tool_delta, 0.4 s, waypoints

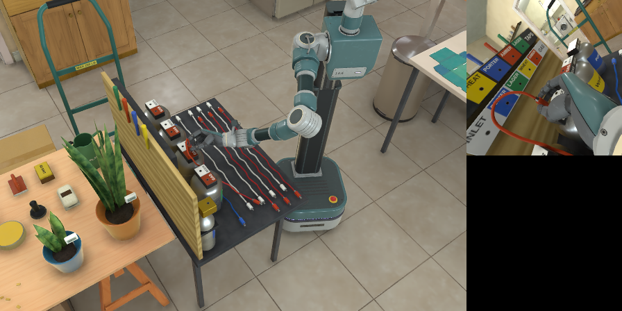R -162 1390 1200, -77 8 -63, -63 1 77, 11, tips 14 33 124, 24 59 125, 6 60 125, -10 43 56, -22 42 51. Base. Camera 2334, 1 77 64, 100 -1 0

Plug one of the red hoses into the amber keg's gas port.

R495501507500500500489t503520493i498489496m500491496r500500500l501499501 B500500500
